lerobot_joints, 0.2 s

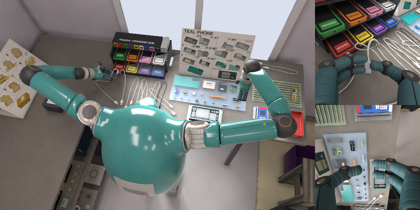R joints 48 100 -40 113 -79 86 29, 360 -428 194, -1 0 -100, -100 -1 1, 18, tips 0 -18 129, 12 17 130, -12 17 131. L joints 111 95 -147 113 -145 -16 -38, 433 338 112, 53 -55 -65, -66 -74 8, 4, tips 0 12 129, 12 -8 130, -12 -10 131. Torso joints 485. Base. Camera -354 -241 1348, 44 18 -88, 21 -97 -9
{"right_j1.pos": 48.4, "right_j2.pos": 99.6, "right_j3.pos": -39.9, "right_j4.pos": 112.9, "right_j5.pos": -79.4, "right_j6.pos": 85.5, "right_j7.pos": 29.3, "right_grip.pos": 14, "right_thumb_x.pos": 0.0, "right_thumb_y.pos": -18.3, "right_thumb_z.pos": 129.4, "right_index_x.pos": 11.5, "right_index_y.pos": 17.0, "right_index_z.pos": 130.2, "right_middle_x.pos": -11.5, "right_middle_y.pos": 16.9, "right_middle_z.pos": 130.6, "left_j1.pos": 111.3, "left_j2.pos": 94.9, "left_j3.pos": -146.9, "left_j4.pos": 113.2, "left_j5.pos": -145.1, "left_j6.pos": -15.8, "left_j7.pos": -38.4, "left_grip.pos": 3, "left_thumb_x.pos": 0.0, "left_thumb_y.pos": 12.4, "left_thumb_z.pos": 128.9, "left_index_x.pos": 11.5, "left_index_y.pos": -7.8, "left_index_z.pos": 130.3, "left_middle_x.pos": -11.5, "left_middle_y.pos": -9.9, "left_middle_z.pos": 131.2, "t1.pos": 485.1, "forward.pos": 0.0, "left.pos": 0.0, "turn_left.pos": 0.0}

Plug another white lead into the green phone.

{"right_j1.pos": 48.4, "right_j2.pos": 99.6, "right_j3.pos": -39.9, "right_j4.pos": 112.9, "right_j5.pos": -79.4, "right_j6.pos": 85.5, "right_j7.pos": 29.3, "right_grip.pos": 15, "right_thumb_x.pos": 0.0, "right_thumb_y.pos": -18.7, "right_thumb_z.pos": 129.4, "right_index_x.pos": 11.5, "right_index_y.pos": 16.9, "right_index_z.pos": 130.3, "right_middle_x.pos": -11.5, "right_middle_y.pos": 16.8, "right_middle_z.pos": 130.6, "left_j1.pos": 108.2, "left_j2.pos": 97.0, "left_j3.pos": -142.6, "left_j4.pos": 115.3, "left_j5.pos": -141.1, "left_j6.pos": -10.2, "left_j7.pos": -40.4, "left_grip.pos": 0, "left_thumb_x.pos": 0.0, "left_thumb_y.pos": 0.5, "left_thumb_z.pos": 121.9, "left_index_x.pos": 11.5, "left_index_y.pos": 2.1, "left_index_z.pos": 124.3, "left_middle_x.pos": -11.5, "left_middle_y.pos": 2.0, "left_middle_z.pos": 124.9, "t1.pos": 485.1, "forward.pos": 0.0, "left.pos": 0.0, "turn_left.pos": 0.0}
